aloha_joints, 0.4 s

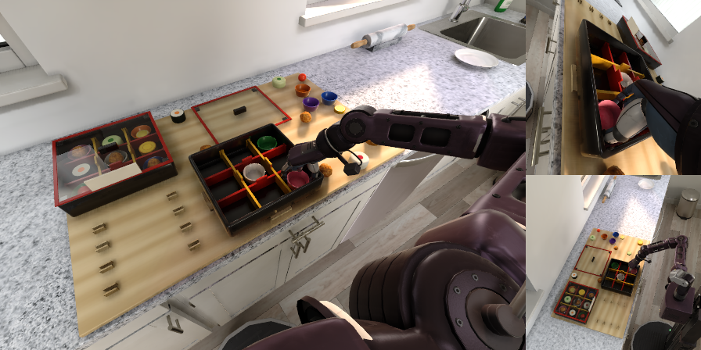R joints 101 93 -119 118 101 -41 -35, 373 -304 954, 1 0 -100, 65 76 1, 36, tips 13 5 105, 13 70 105, 6 37 56, -8 35 50, -18 35 45. Torso joints 705. Base. Camera 114 -43 1420, 53 -32 -79, -52 -85 0
[1.765, 1.623, -2.073, 2.065, 1.771, -0.723, -0.605, 0.44, 0.013, 0.005, 0.105, 0.013, 0.070, 0.105, 0.006, 0.037, 0.056, -0.008, 0.035, 0.050, -0.018, 0.035, 0.045, 0.705, 0.000, 0.000, 0.000]

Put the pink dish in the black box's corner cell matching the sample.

[1.765, 1.623, -2.073, 2.065, 1.771, -0.722, -0.605, 0.52, 0.013, 0.002, 0.105, 0.013, 0.076, 0.105, 0.006, 0.037, 0.059, -0.008, 0.035, 0.051, -0.018, 0.034, 0.046, 0.705, 0.000, 0.000, 0.000]
